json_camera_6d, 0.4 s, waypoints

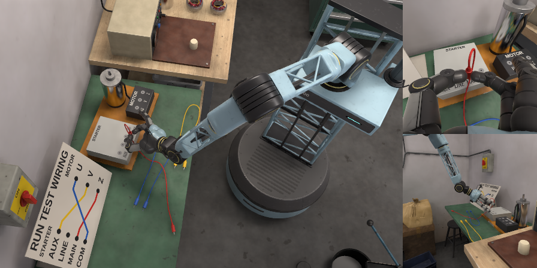R -286 -1 1701, -76 -22 62, 55 -72 42, 6, tips 0 -17 159, 30 94 177, 0 12 161, -30 105 172. Base. Camera 1690, 6 -44 -90
{"arm": {"position": [-0.286, -0.001, 1.701], "rotation": [-0.356, -0.656, -0.666, 0.551, -0.723, 0.418], "gripper": 0.006, "thumb": [0.000, -0.017, 0.159], "index": [0.030, 0.094, 0.177], "middle": [0.000, 0.012, 0.161], "ring": [-0.030, 0.105, 0.172]}, "base": [0.000, 0.000, 0.000]}

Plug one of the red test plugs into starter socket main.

{"arm": {"position": [-0.318, -0.020, 1.728], "rotation": [-0.338, -0.637, -0.692, 0.561, -0.727, 0.395], "gripper": 0.000, "thumb": [0.000, -0.003, 0.150], "index": [0.030, 0.093, 0.177], "middle": [0.000, -0.009, 0.147], "ring": [-0.030, 0.108, 0.170]}, "base": [0.000, 0.000, 0.000]}
